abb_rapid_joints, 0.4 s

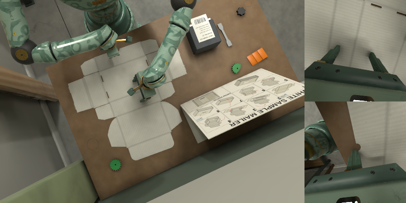R joints 62 17 -91 105 98 -106 31, 311 -19 13, -13 0 -99, 99 1 -13, 0. L joints 68 14 -81 60 103 -77 -27, 538 31 17, 0 -35 -94, -100 -1 0, 89. Torso joints 392. Base. Camera 696 33 1051, -8 4 -100, 34 94 1
T_ROB_R: MoveAbsJ [62.3,17.2,-91.4,104.5,98.4,-105.9,30.8], vmax, fine, tool0;
T_ROB_R: g_MoveTo 0.0;
T_ROB_L: MoveAbsJ [67.7,14.0,-80.6,60.1,103.1,-76.5,-26.7], vmax, fine, tool0;
T_ROB_L: g_MoveTo 89.5;
Set_torso [392.1];
Set_base [0.0,0.0,0.0];

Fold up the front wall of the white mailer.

T_ROB_R: MoveAbsJ [64.5,17.5,-91.6,107.0,98.6,-107.1,33.5], vmax, fine, tool0;
T_ROB_R: g_MoveTo 0.2;
T_ROB_L: MoveAbsJ [66.6,12.8,-80.7,57.5,102.8,-75.9,-28.5], vmax, fine, tool0;
T_ROB_L: g_MoveTo 90.0;
Set_base [0.2,0.0,0.0];
